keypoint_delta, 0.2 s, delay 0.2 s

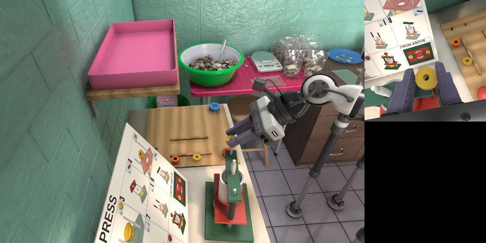R 107 446 444, -76 65 5, 7 0 100, 28. Base. Camera 678, -3 65 76, 100 5 0

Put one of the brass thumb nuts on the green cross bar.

R499506488500499509499499491 B500500500
